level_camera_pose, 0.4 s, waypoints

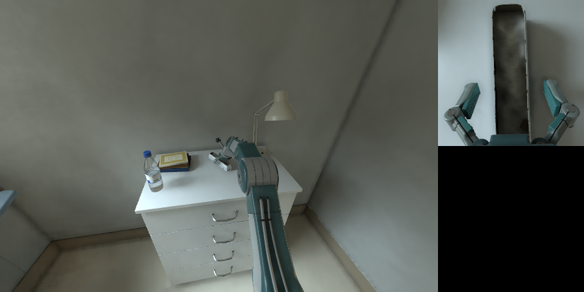R 2 532 745, -37 81 45, 77 0 64, 70. Base. Head -15 30. Camera 558, 0 50 87, 100 0 0
R500633436463581545577500564070 B500500500 E500500

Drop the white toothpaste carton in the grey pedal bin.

R500634437463581545577500564070
